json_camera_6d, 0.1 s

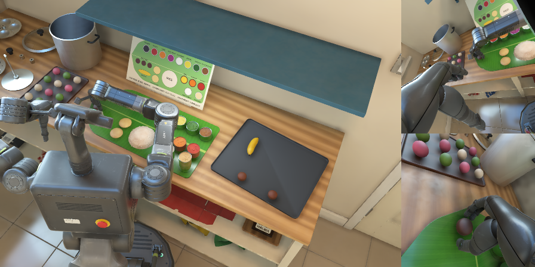R -485 -130 1682, -3 59 81, -53 -70 49, 48, tips 15 15 124, 23 78 125, 7 79 125, -10 40 66, -22 40 58. L -518 -31 1235, -3 60 80, -5 80 -60, 96, tips 15 12 123, 21 -106 124, 4 -106 125, -13 -107 122, -28 -104 102. Base. Camera 1307, 3 -60 -80
{"right": {"position": [-0.485, -0.130, 1.682], "rotation": [-0.849, 0.411, -0.333, -0.528, -0.697, 0.486], "gripper": 0.048, "thumb": [0.015, 0.015, 0.124], "index": [0.023, 0.078, 0.125], "middle": [0.007, 0.079, 0.125], "ring": [-0.010, 0.040, 0.066], "little": [-0.022, 0.040, 0.058]}, "left": {"position": [-0.518, -0.031, 1.235], "rotation": [0.999, 0.053, -0.007, -0.047, 0.797, -0.602], "gripper": 0.096, "thumb": [0.015, 0.012, 0.123], "index": [0.021, -0.106, 0.124], "middle": [0.004, -0.106, 0.125], "ring": [-0.013, -0.107, 0.122], "little": [-0.028, -0.104, 0.102]}, "base": [0.000, 0.000, 0.000]}

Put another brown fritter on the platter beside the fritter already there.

{"right": {"position": [-0.485, -0.131, 1.679], "rotation": [-0.849, 0.411, -0.334, -0.528, -0.696, 0.486], "gripper": 0.048, "thumb": [0.015, 0.015, 0.124], "index": [0.023, 0.078, 0.125], "middle": [0.007, 0.079, 0.125], "ring": [-0.010, 0.041, 0.065], "little": [-0.021, 0.039, 0.059]}, "left": {"position": [-0.518, -0.031, 1.235], "rotation": [0.999, 0.053, -0.007, -0.047, 0.797, -0.602], "gripper": 0.096, "thumb": [0.015, 0.012, 0.123], "index": [0.021, -0.106, 0.124], "middle": [0.004, -0.106, 0.125], "ring": [-0.013, -0.107, 0.122], "little": [-0.028, -0.104, 0.102]}, "base": [0.000, 0.000, 0.000]}
